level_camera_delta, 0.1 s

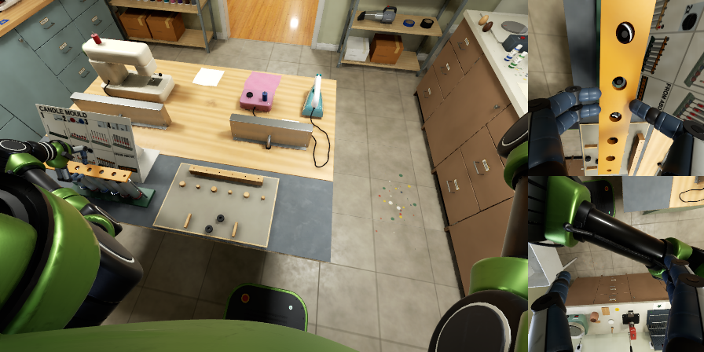R 373 181 66, 0 100 0, 18 0 98, 126, tips 0 -75 146, 12 74 147, -12 74 147. L -675 717 459, 2 99 11, 19 -11 98, 34, tips 0 25 127, 12 -26 130, -12 -26 130. Base. Head 10 59. Camera 1769, 0 86 52, 100 0 0

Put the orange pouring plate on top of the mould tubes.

R500500500 L500501500499500500485t500481487i500513495m500513495 B500500500 E500500
